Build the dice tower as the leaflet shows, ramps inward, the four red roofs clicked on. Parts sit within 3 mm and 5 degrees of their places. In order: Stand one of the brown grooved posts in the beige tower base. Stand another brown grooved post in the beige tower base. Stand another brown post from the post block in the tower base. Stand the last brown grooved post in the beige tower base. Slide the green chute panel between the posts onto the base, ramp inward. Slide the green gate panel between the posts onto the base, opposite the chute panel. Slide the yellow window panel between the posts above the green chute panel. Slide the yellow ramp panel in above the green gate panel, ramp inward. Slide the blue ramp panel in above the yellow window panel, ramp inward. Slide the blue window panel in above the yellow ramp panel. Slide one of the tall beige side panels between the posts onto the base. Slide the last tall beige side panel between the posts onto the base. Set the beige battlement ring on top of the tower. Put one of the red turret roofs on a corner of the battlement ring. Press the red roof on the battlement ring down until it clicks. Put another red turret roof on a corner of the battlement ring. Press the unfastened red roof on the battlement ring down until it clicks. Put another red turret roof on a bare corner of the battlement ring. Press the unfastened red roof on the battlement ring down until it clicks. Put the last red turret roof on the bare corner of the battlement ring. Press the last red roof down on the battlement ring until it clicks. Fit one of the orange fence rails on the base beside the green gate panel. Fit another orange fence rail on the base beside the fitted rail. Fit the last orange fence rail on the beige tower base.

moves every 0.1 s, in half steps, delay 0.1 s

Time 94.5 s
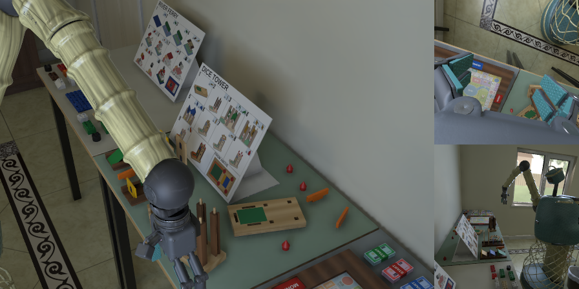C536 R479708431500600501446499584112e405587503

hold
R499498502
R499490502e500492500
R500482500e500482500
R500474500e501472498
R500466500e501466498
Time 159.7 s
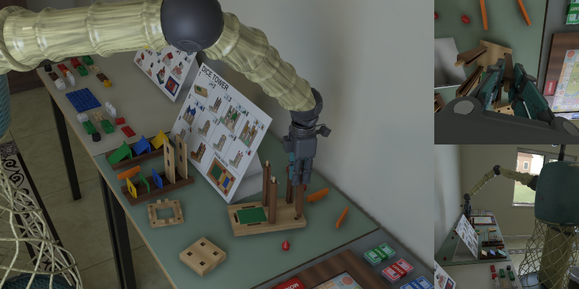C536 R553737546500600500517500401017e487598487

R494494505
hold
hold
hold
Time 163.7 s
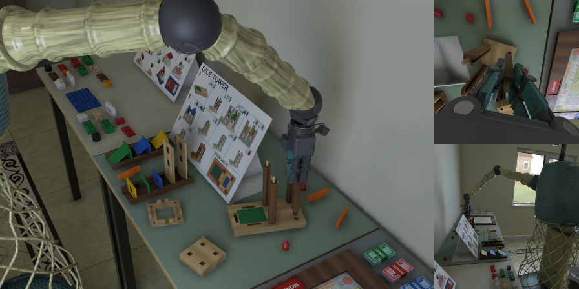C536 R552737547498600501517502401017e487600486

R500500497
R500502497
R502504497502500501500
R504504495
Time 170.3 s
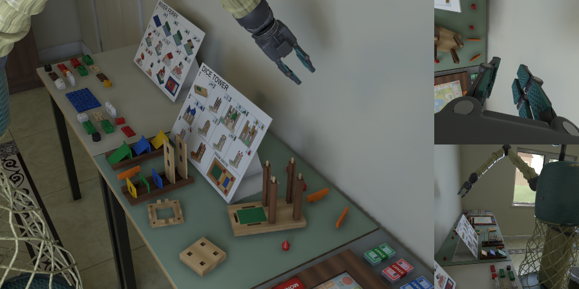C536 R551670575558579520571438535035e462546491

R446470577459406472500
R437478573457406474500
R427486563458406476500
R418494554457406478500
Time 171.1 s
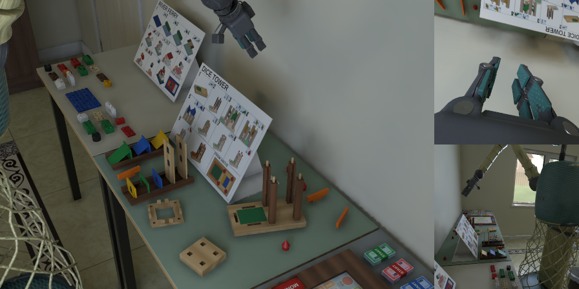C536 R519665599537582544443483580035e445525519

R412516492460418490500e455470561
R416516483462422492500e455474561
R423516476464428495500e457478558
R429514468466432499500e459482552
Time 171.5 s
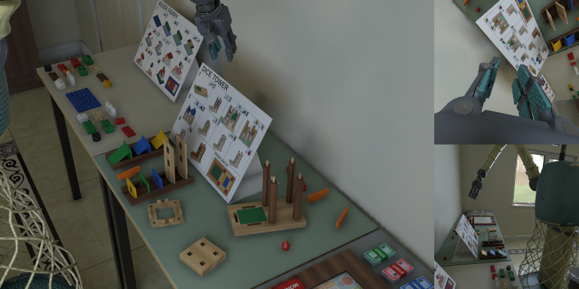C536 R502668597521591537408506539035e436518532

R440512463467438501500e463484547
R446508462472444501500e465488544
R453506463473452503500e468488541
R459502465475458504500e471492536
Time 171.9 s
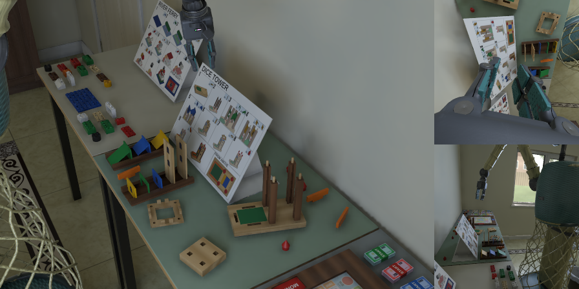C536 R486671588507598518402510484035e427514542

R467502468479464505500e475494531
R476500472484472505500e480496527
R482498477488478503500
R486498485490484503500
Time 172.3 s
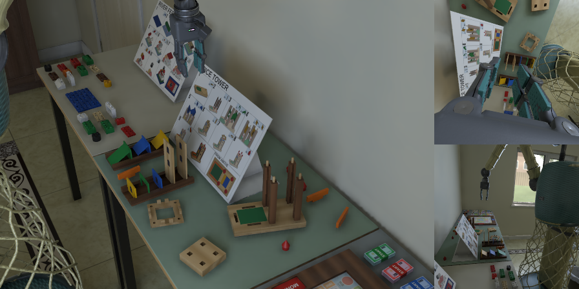C536 R479672581501600505409503458035e421513548

R490500490493490502500
hold
hold
hold
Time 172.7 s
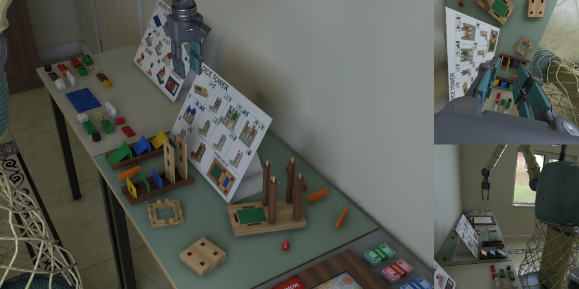C536 R478672579500600501412500452035e420513550

hold
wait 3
R500500503
B500500498
R499500504 B500500496
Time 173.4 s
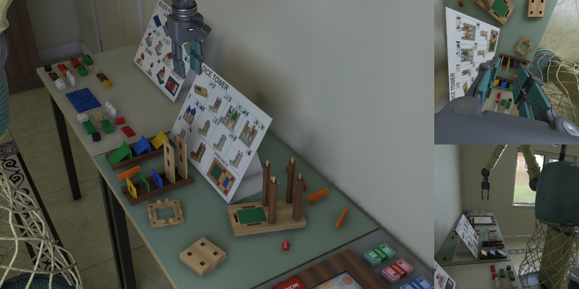C536 R478672579500600501412500453035e420513550

R498500506500498500500 B500500494
R497500510 B500500492
R498498513500498500500 B500500490
R497498518500496500500 B500500488
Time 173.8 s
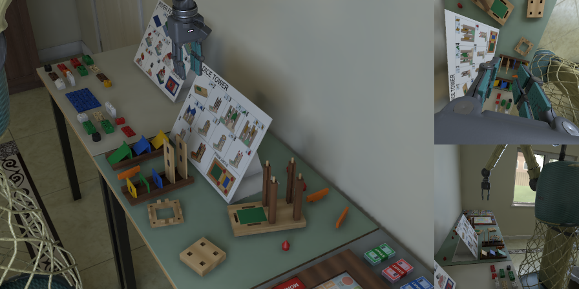C536 R478672578500600501411500454035e420513549

R495500521 B500500486
R494500525500496500500 B500500484
R495500531500494500500 B500500482
R495500534501494498500 B500500481
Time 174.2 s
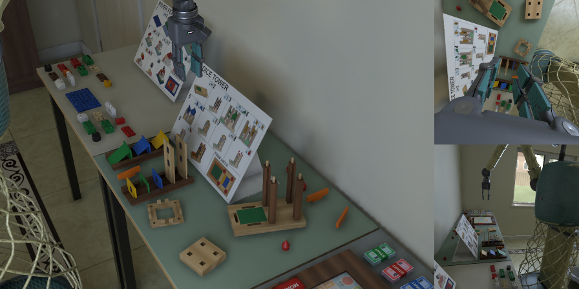C536 R478672576499600500411500455035e419513547

R494500538501494498500 B500500480
R492498541500492500500 B500500479
R491498546500492500500 B500500477
R493500547500492500500 B500500477
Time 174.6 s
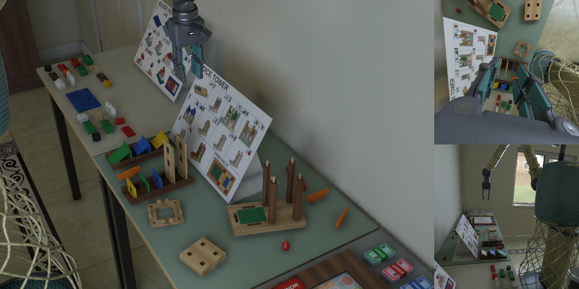C536 R479672574500600500410500455035e419514545

R492500548500492500500e497506528 B500500477
R492500551500492500500e496504529 B500500477
R491500553502490501500e497506528 B500500477
R492500551502490501500e498506523 B500500477
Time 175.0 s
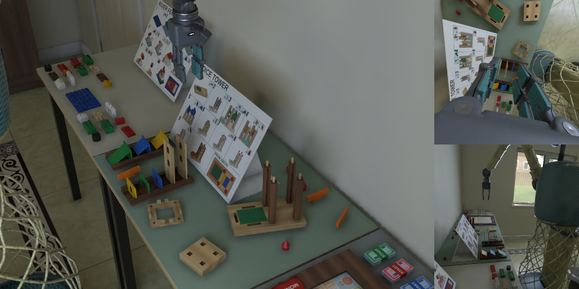C536 R479672573500600500410500456035e417515544

R492500551500492500500e496504522 B500500477
R490500550500492500500e496504522 B500500478
R490500550500490500500e496504522 B500500479
R493498550500492500500e498504523 B500500480
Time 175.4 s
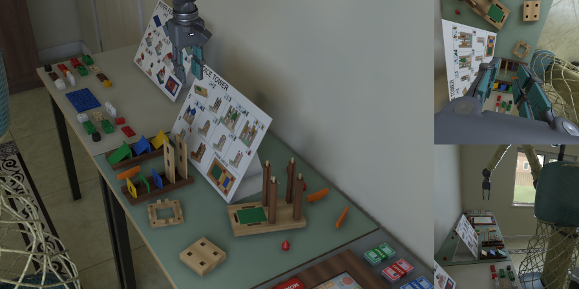C536 R479672573500600500410500456035e416516543

R493498547500492500500e496504522 B500500481
R492500544503492500500e497504520 B500500483
R494500542503492500500e497504518 B500500485
R493500540500494500500e498504516 B500500486
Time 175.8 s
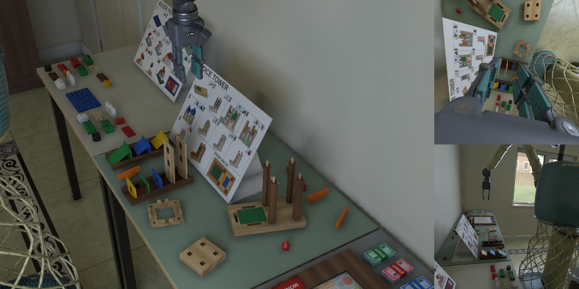C536 R479672573500600500410500456035e415517542

R494500535500494500500e498504516 B500500488
R495500531500494500500e498504513 B500500490
R495500526500496500500e499504512 B500500492
R496500522500496500500e500502510 B500500494
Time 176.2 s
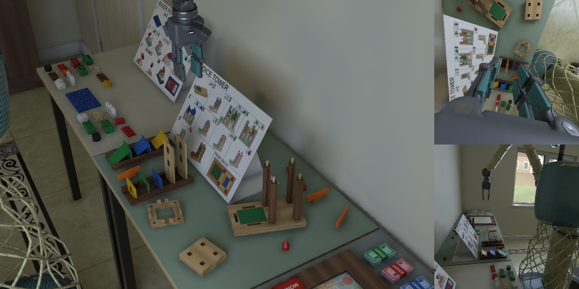C536 R478672575500600500411500455035e414518542

R499498519e500502507
R498500516500498500500e500502507 B500500499
R498500513e499502504
R497500508500498500500e500500503
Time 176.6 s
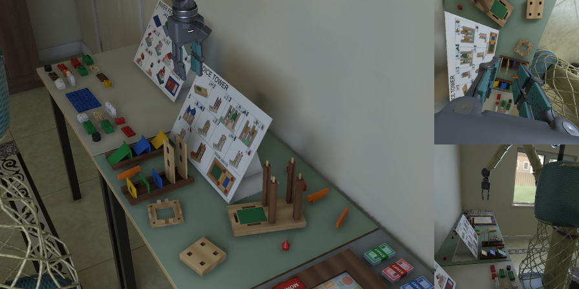C536 R478672578500600500411500454035e413519543

R496500505e499500502
hold
hold
hold
R500502500
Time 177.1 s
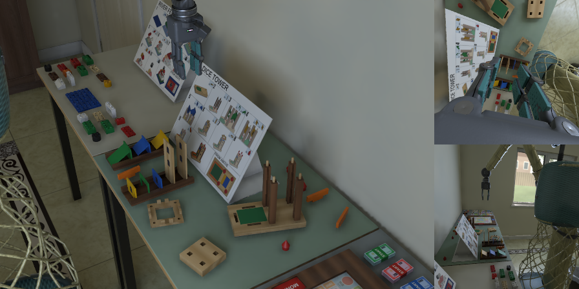C536 R478672579500600500412500453035e413519544

R500510500e500510500
R499522502e500522500
R499532502e497532500
R500538500e498538499
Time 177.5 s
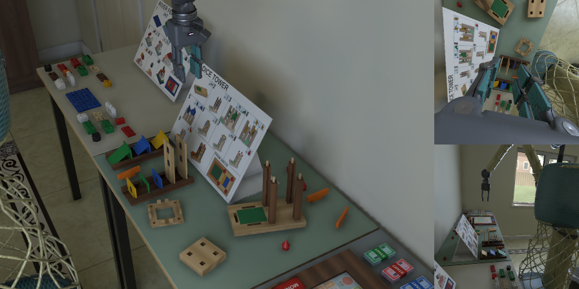C536 R478675579500600500412500453035e414521544

R500546500e503544500
R500550500e506546502
R500548500e505544504
R500540500e500540500
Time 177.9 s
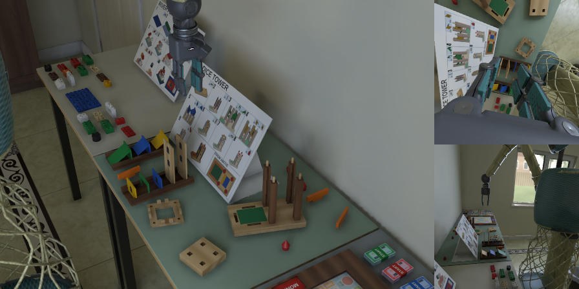C536 R478684579500600500412500453035e414531544

R499536502e498538499
R497538500e500540500
R500538500e500540500
R500540500e500540500
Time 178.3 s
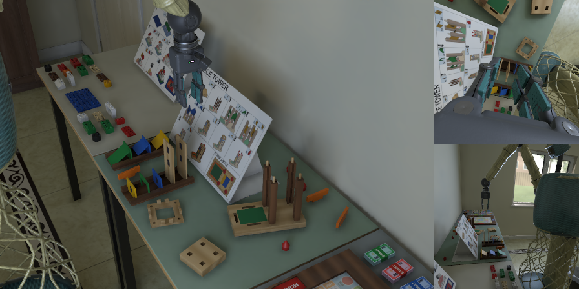C536 R478695579500600500412500453035e414540544

R500538500e498540499
R500540500e500540500
R500538500e500540500
R500538500e500540500
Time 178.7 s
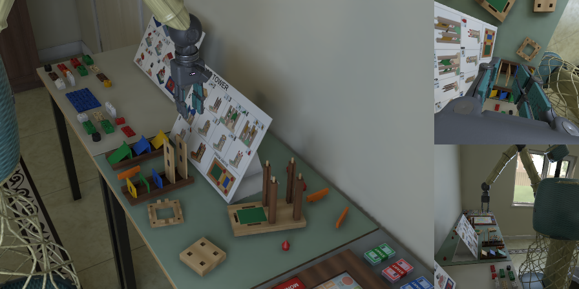C536 R478704579500600500412500453035e414549544

R500540500e500540500
R499540502e500540500
R499538502e497540500
R500540500e500542500
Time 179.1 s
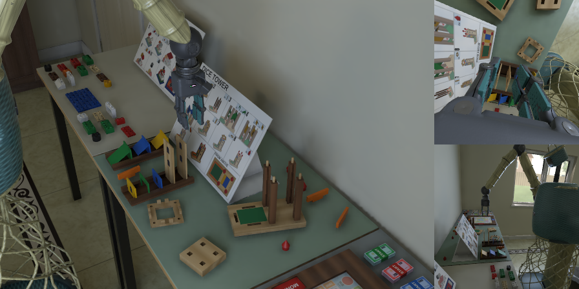C536 R478711579500600500412500453035e414558544

R500540500e500540500
R500540500e500540500
R498540499e498540499
R498536499e497538498
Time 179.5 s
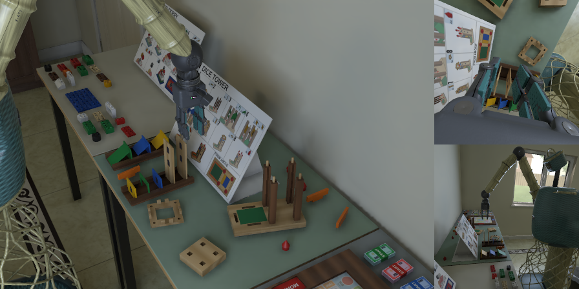C536 R478722579500600500412500453035e414567544

R500526500e491534496
R499516502e494522498
R499506502
hold
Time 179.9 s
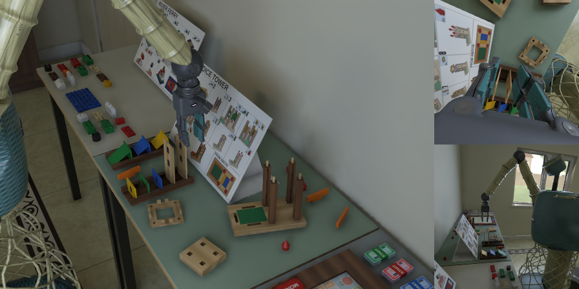C536 R478726579500600500412500453035e413574544

hold
hold
hold
hold
Re513500479
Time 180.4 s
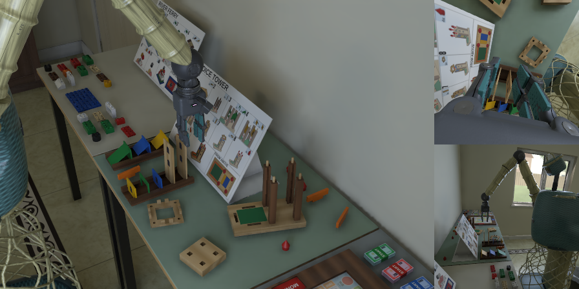C536 R478727579500600500412500453035e413574544

Re524502458
Re528504451
Re530504450
Re531506448
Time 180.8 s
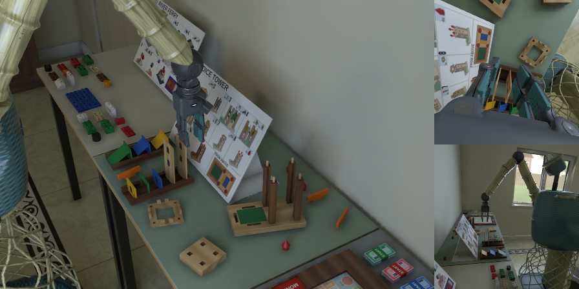C536 R478727579500600500412500453035e417574537

Re530508450
R500502500e530510450
Re532512449
Re534514448
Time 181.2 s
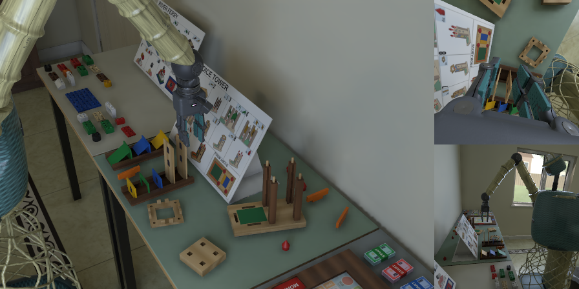C536 R478726579500600500412500453035e424576526

Re533516445
Re533520445
Re533522445
Re536526445
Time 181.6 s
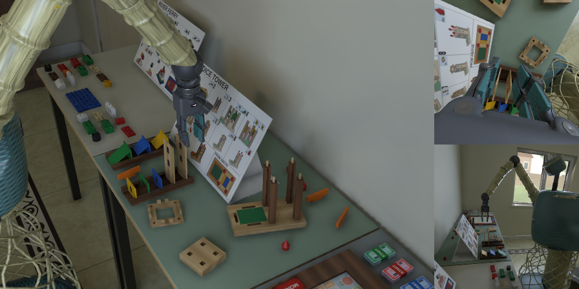C536 R478727579500600500412500453035e431579514

Re537530443
Re537534443
R497502500e537538443
Re537540443
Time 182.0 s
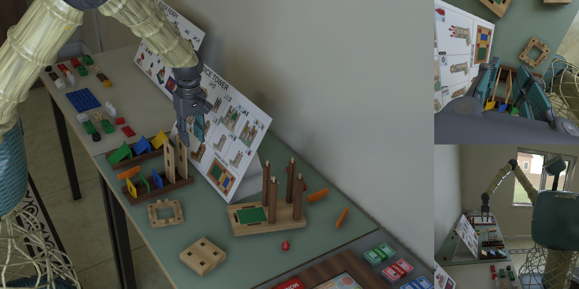C536 R478726579500600500412500453035e439586502

R495502504500500500490e534538453
R477506521e518518493
R455510541e501498536
R430512561e493486564
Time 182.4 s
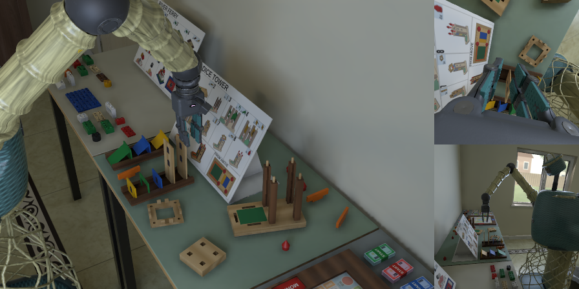C536 R476727580500600500412500453025e445592494

R418516571e487482582
R414522573e485484591
R413524575e483490594
R411526574e480492597
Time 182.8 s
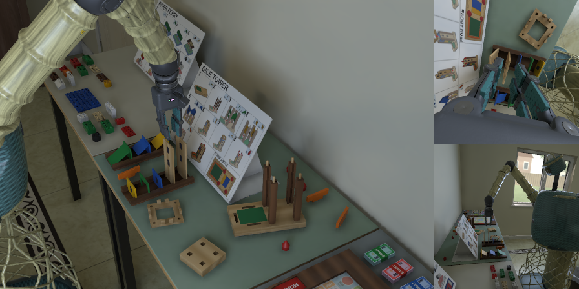C536 R459731595500600500412500453025e442589511

R413528575
R414532573
R415538571
R418544571502498501500
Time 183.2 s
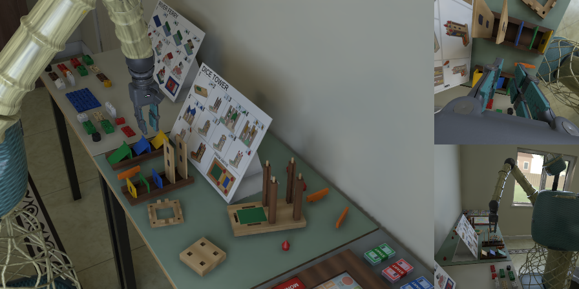C536 R440737611500600499412500453025e437588534

R423554567
R433566557e480534602
R447572545e492544588
R471564526e496538566
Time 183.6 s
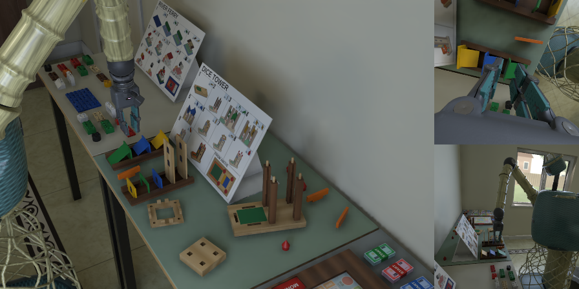C536 R425747624500600499412500452025e430592559

R488548509e498526543
R496524502e499514519
Re499504504
hold
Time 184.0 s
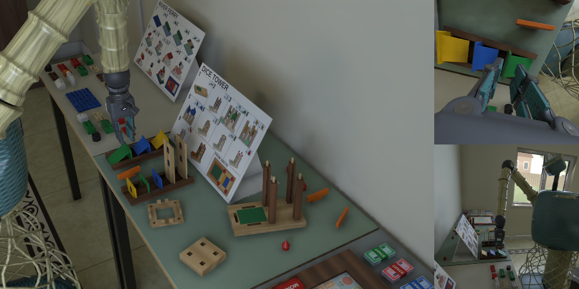C536 R419760629500600500412500452025e430599569

hold
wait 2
R503500500
hold
hold
